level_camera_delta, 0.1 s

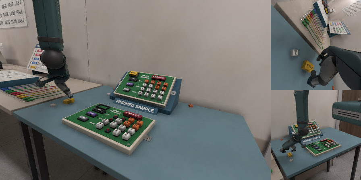R -320 241 630, 30 92 27, -65 -1 76, 23, tips 16 20 106, 16 74 107, 6 44 74. Base. Camera 272, 2 29 96, 100 -5 0

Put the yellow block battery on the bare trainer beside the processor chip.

R502504501516483486501t500500500i500500500m500500500 B500500500
